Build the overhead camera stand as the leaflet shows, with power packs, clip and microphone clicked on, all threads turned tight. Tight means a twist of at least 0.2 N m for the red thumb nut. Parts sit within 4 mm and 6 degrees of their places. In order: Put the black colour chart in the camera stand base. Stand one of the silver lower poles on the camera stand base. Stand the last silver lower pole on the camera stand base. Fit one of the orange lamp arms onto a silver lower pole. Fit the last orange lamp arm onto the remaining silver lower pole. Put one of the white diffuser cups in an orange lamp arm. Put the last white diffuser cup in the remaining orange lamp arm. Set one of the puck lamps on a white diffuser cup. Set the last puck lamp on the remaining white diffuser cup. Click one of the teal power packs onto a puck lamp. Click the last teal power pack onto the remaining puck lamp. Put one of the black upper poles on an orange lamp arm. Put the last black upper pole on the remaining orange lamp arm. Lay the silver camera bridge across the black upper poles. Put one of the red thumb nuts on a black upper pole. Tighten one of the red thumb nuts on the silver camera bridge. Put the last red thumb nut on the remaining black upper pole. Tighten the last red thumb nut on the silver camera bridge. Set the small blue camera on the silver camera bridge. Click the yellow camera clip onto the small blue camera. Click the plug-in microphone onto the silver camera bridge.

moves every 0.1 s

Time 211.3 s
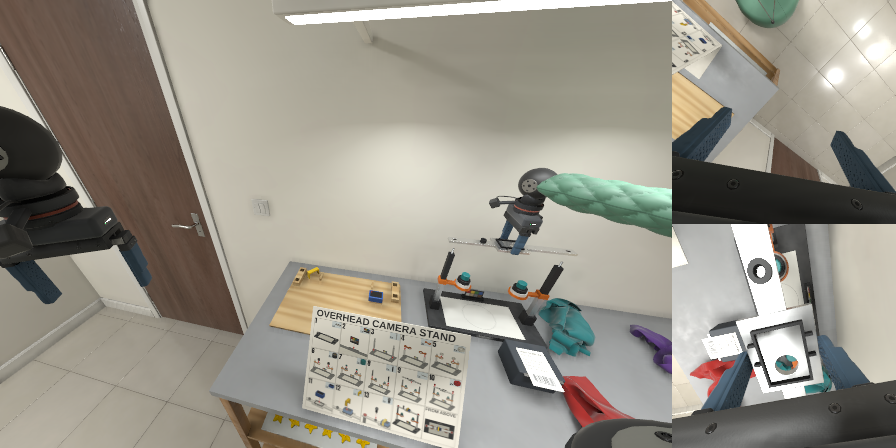C530 R645612401500600500521500598072e687548281 L407568313500600500404500471110e309539237

R503515498
R500508498
R499503498
hold
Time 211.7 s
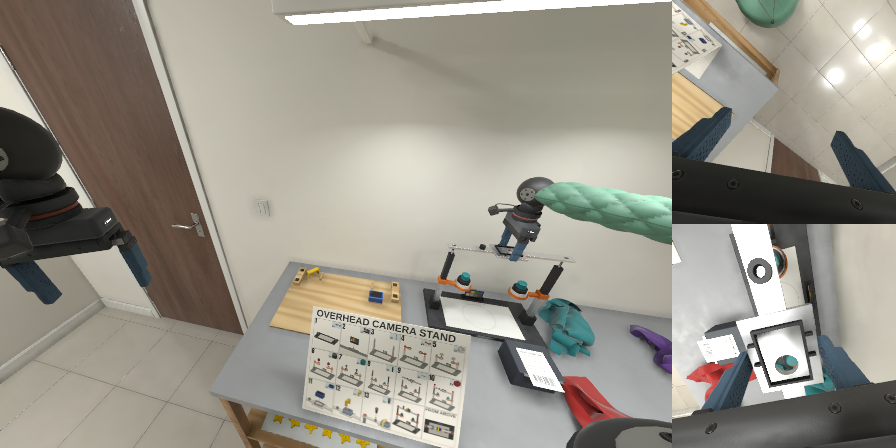C530 R646617401500600500522500598072e687549281 L407568313500600500404500471110e309539237

hold
hold
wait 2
R498497498
hold
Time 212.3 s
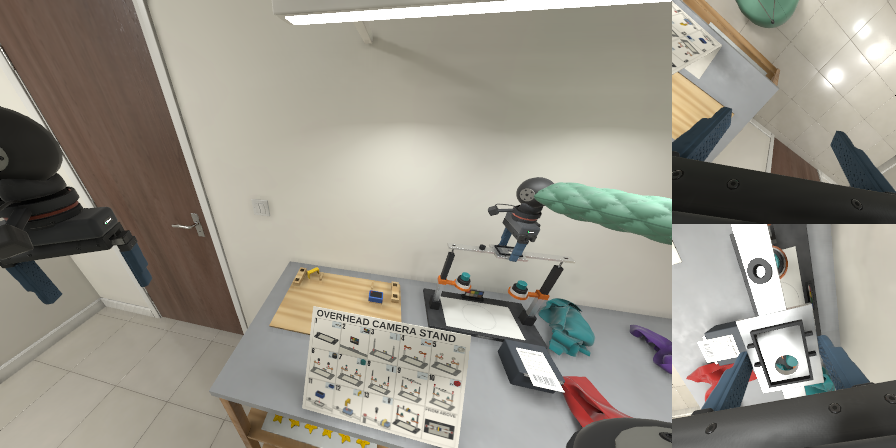C530 R645618401500600500522500598072e687550282 L407568313500600500404500471110e309539237

R498497498
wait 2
R499497498
hold
R500497498500500499500
R501497499
R500497499500500498500
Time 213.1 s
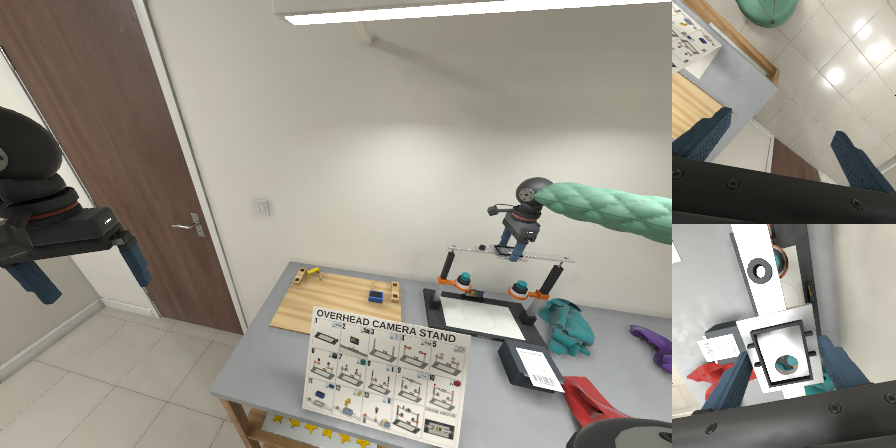C530 R646618401501600500522500598072e687550282 L407568313500600500404500471110e309539237

R500498498
R499500498
R499502498
R499502499
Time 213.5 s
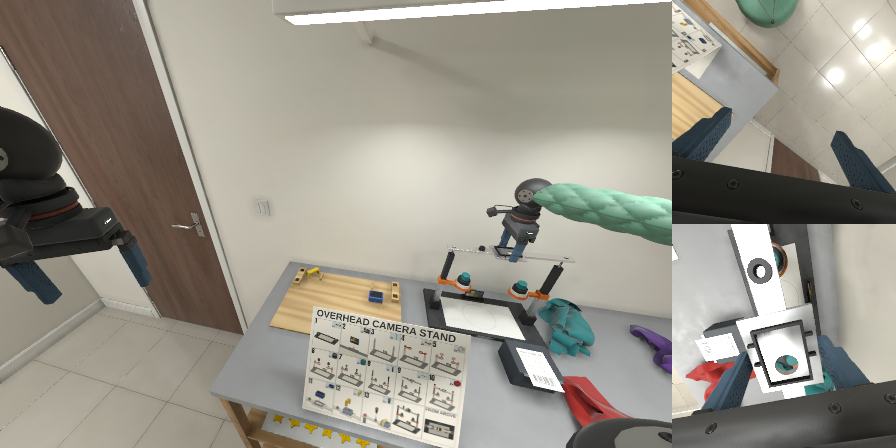C530 R646619401502600500522500598072e687550282 L407568313500600500404500471110e309539237

R499501499
R498500499
R497499498
R497499498
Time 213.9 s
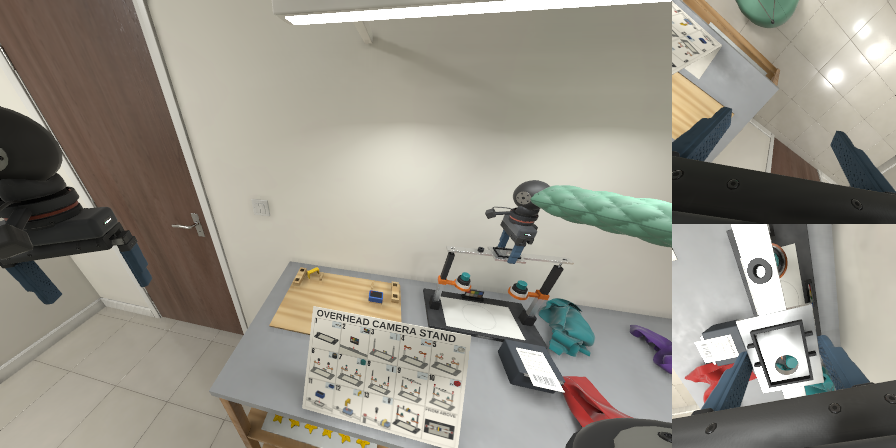C530 R645620401502600500522500598072e687550282 L407568313500600500404500471110e309539237

R498499499500500501500
R498500499
R499500498500500501500
R499501498500500501500
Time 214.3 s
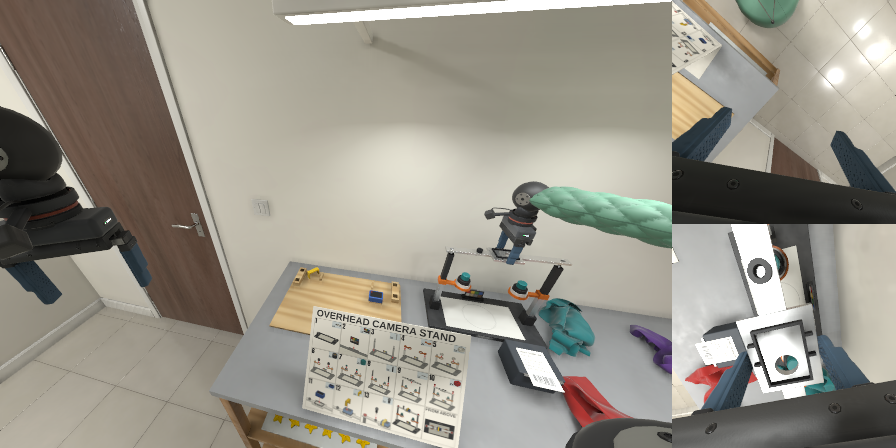C530 R645621401501600499522500598072e687550283 L407568313500600500404500471110e309539237

R500502498
R499503499
R499502499501500500500
R499502499
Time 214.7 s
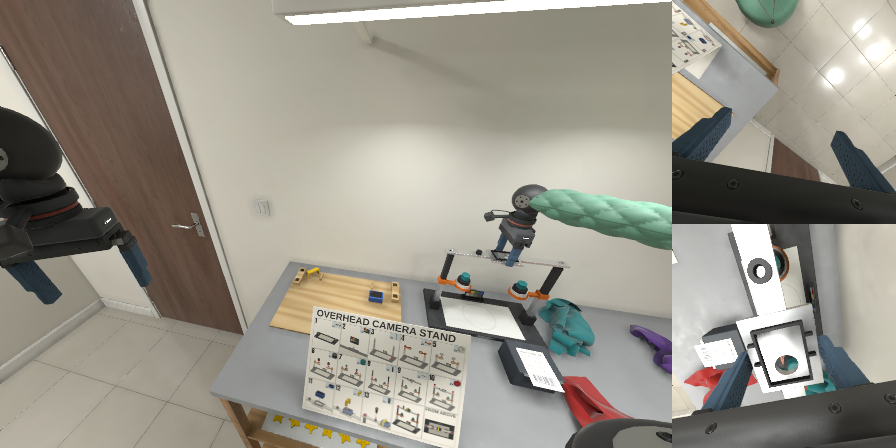C530 R645623401500600500522500598072e687550283 L407568313500600500404500471110e309539237

R500501498
R499501498
R499500498
hold
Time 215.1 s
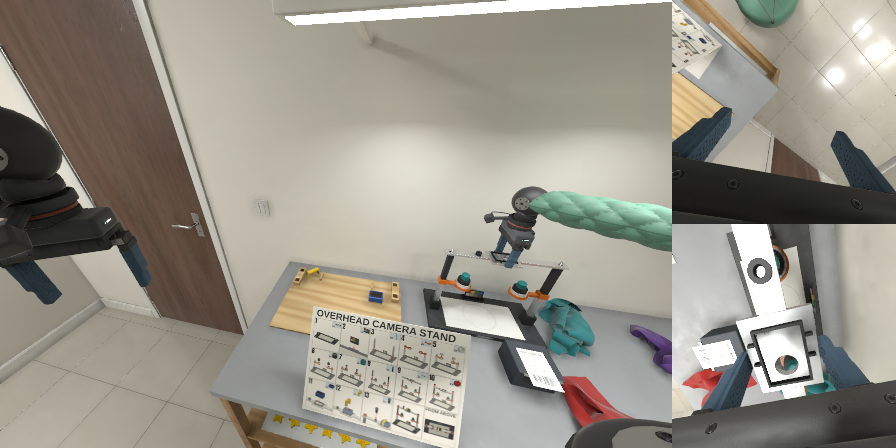C530 R645625401500600500522500598072e687550283 L407568313500600500404500471110e309539237

hold
R499498499
hold
hold
hold
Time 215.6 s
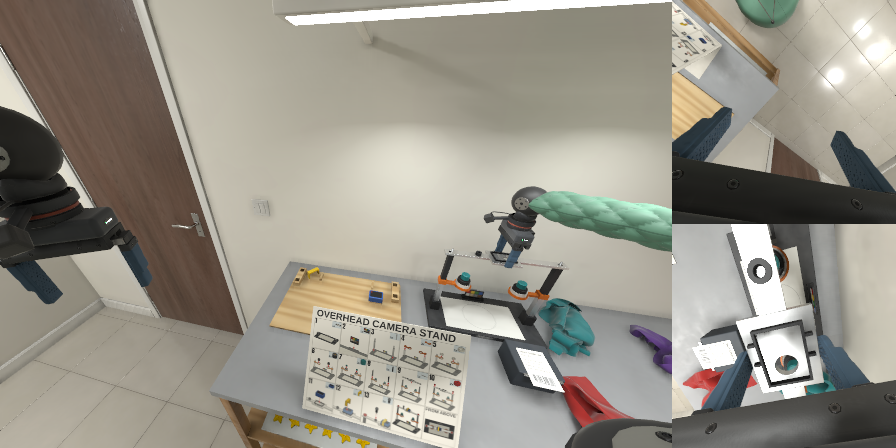C530 R645625401500600500522500598072e687550283 L407568313500600500404500471110e309539237

hold
R500498498500500500514
hold
hold
hold
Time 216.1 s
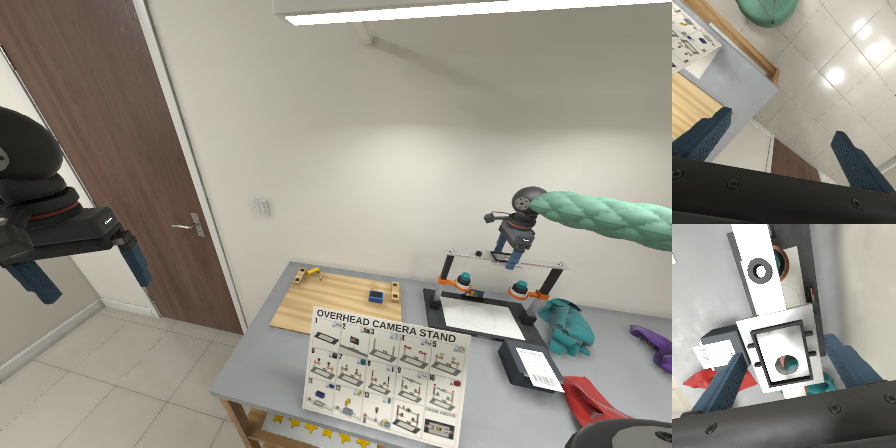C530 R645625401500600500522500598086e687550283 L407568313500600500404500471110e309539237

R499496498
R499490499
R499483499
R497475498
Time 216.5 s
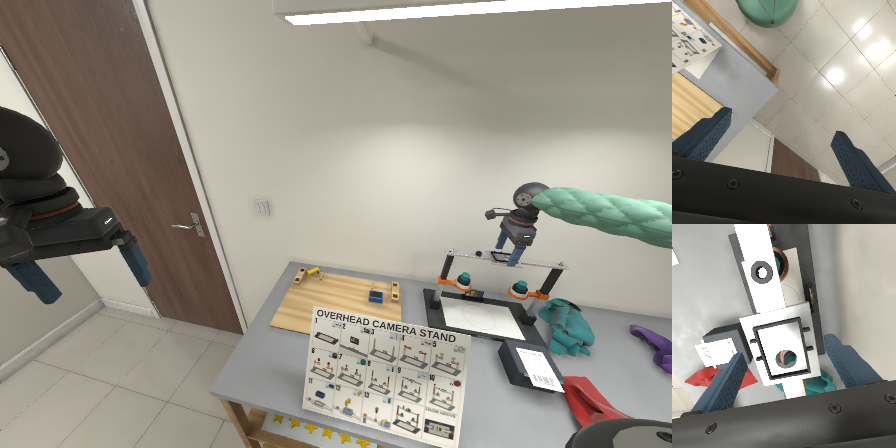C530 R645621401500600500522500598086e687550282 L407568313500600500404500471110e309539237

R491473495500499500464
R483478493500498500500
R473485491500496500500
R462492488500493500500
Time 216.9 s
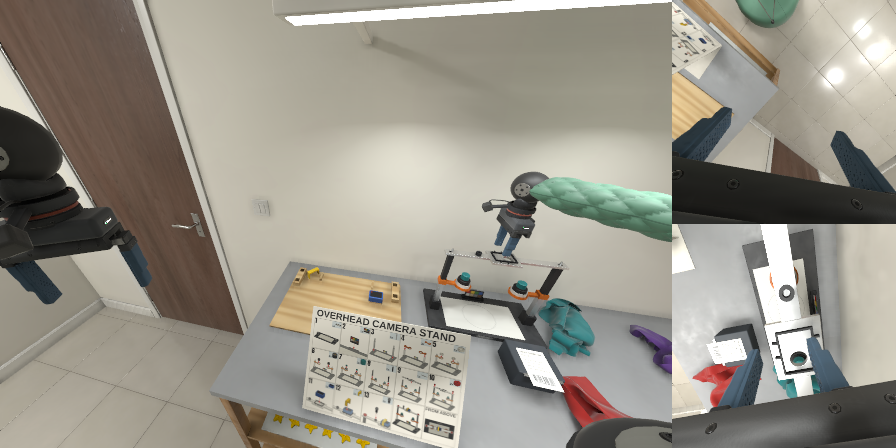C530 R636613399500600500518500598050e687550282 L407568313500600500404500471110e309539237

R455499486500490500500
R449504484500487500500
R449509483500485500500
R448512483500484500500
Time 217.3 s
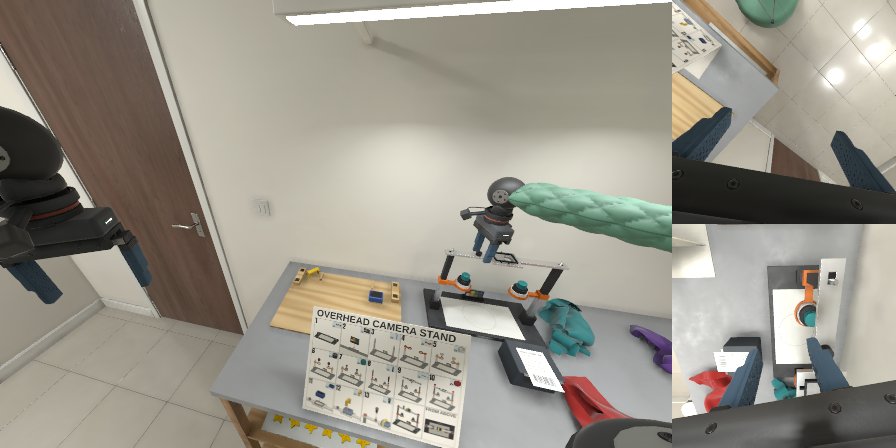C530 R615616393500600500498500600050e686553286 L407568313500600500404500471110e310539237

R447514482500483500500
R448514483500483500500
R448515483500484500500
R449516484500484500500
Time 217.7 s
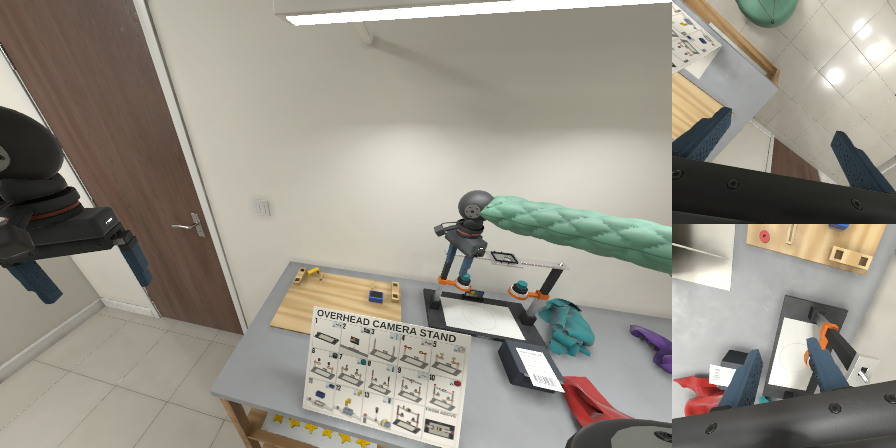C530 R593623386501600500474500596050e683560295 L408568313500600500404500471110e310539237

R453517484500485501500
R458518486500486501500
R463521487500487500500e485524527
R466523488500488500500
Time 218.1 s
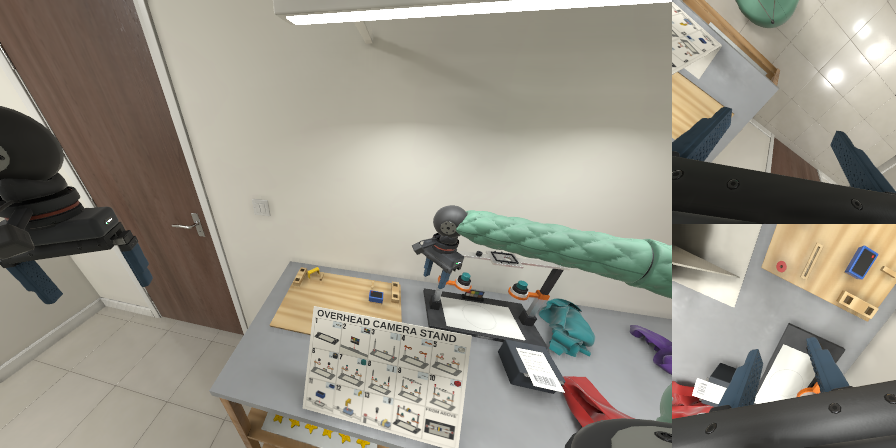C530 R577632381501600500455500589050e679570304 L408568313500600500404500471110e310539237

R470526490500488500500
R472530490500488500500
R474533491500487500500
R476537492500486500500
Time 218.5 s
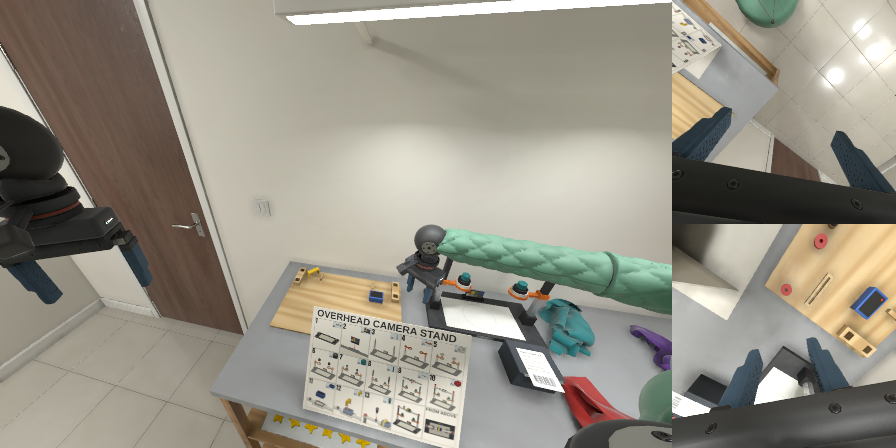C530 R565645378501600500439500579050e674579312 L408568313500600500404500471110e310538237

R479540492500486500500
R482543493500486500500
R486544494500486500500
R488546495500487501500
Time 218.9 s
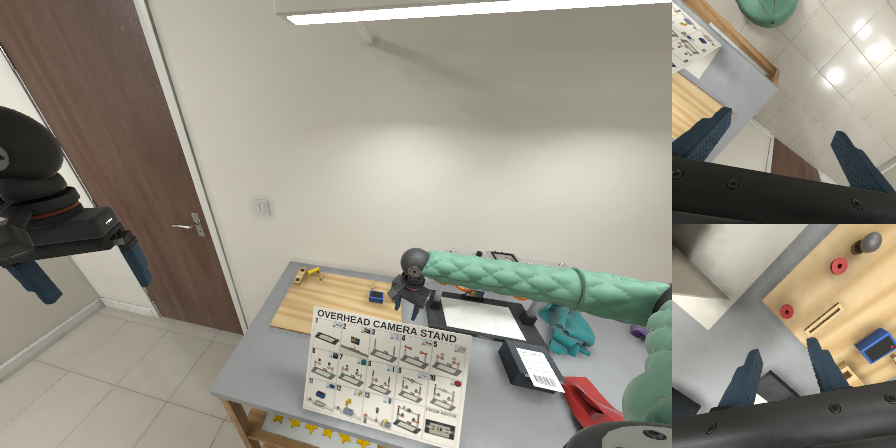C530 R559664375501600500424501565050e669589316 L408568313500600500404500471110e310538237

R491546496501488501500
R494544497501490500500e488520508
R496538498500493500500
R498532499500496500500
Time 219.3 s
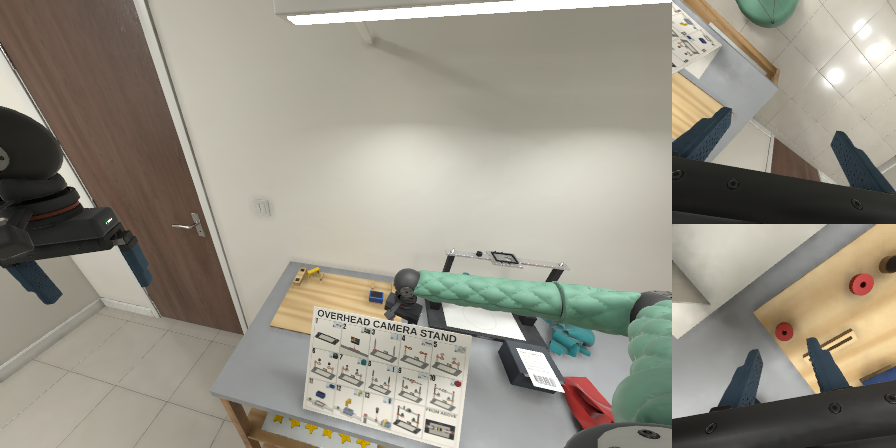C530 R556682375500600500416500555050e666597318 L408568313500600500404500471110e310538237

R499524498
R499514498
R500507498
R500502499
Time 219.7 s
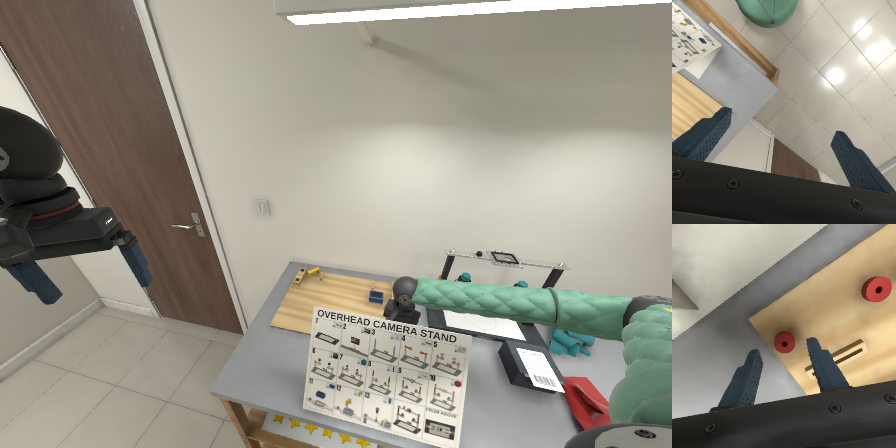C530 R556688374500600500416500554050e664600318 L408569313500600500404500471110e310538237

hold
hold
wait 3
R501498499
hold
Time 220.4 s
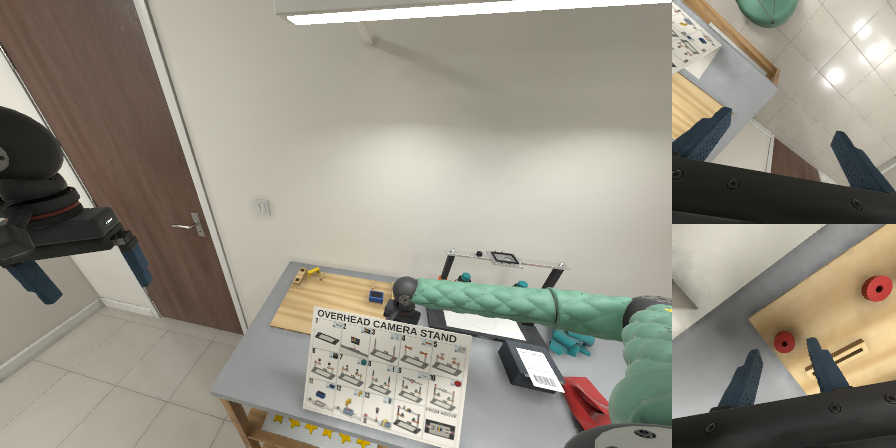C530 R556689374500600500416500554050e664600318 L408569313500600500404500471110e310538237

hold
R500499499
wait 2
R499502499500499500500
R499507499
R499512499
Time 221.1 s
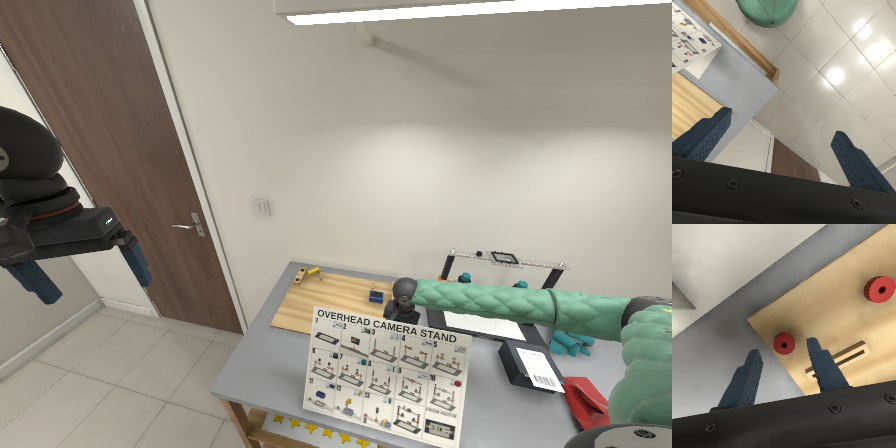C530 R556690375500600500416500554050e664601318 L408568313500600500404500471110e310538237

R499514499
R499511499
R500507499
R500504499
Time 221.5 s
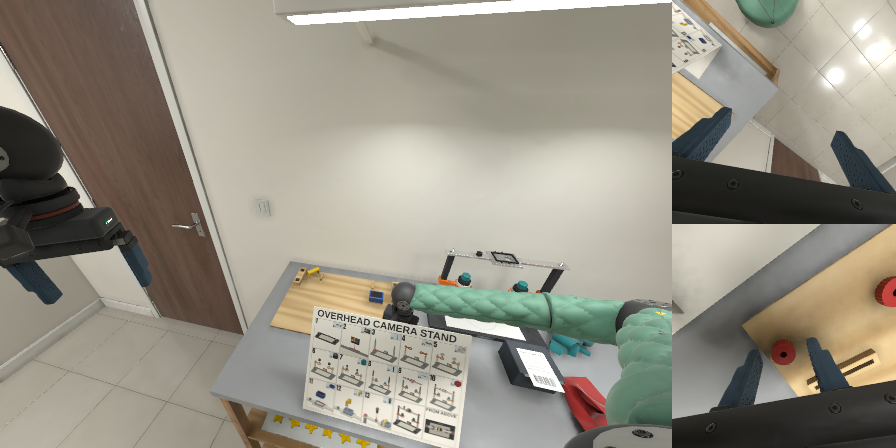C530 R556696375500600500416500554050e663603318 L408569313500600500404500471110e310538237

hold
R500499499
R500499499501500500460
R500499499501500500460
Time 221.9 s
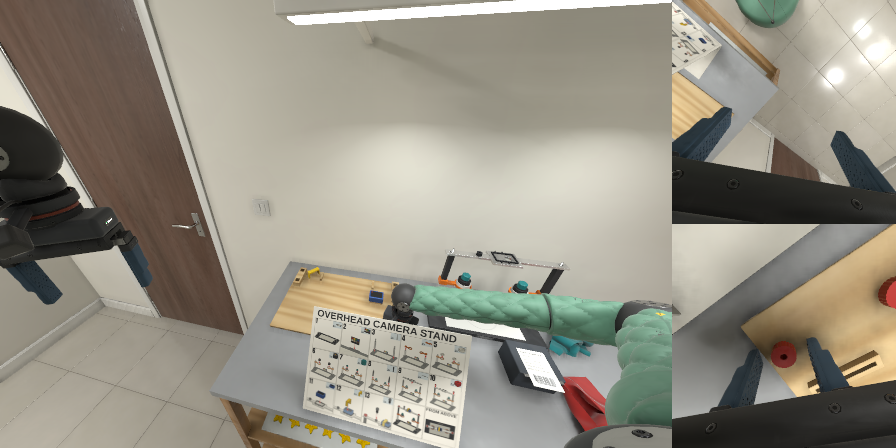C530 R556696375500600500416500554042e663604318 L408568313500600500404500471110e310538237

R500499499500500500460
R500498499500500500469
hold
hold
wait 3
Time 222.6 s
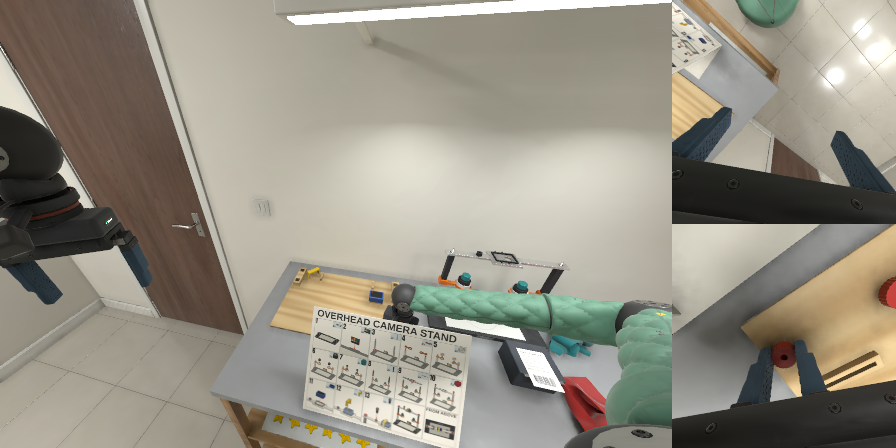C530 R556696375500600500416500554025e663604318 L408568313500600500404500471110e310538237

R500492499
R500483499
R501469499500499500500
R503457498
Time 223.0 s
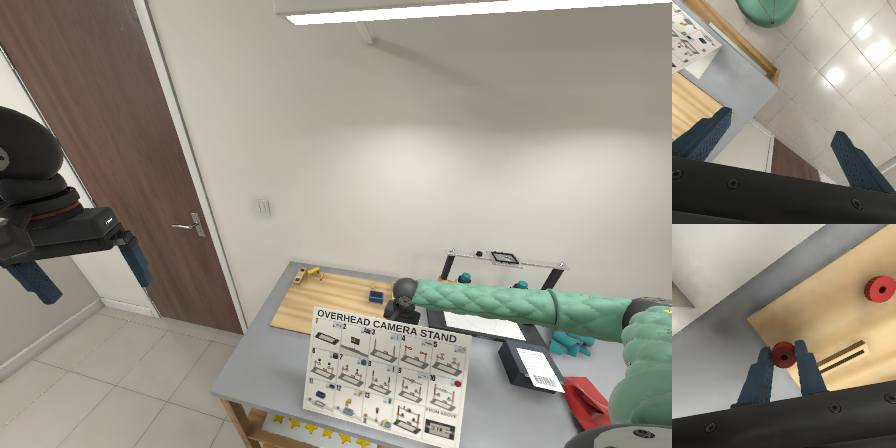C530 R556687374500600500415500553025e664601318 L408569313500600500404500471110e310538237

R507450498500499500500e508478500
R510450498500498500500e508476499
R513454497499497499500
R516456497499497499500
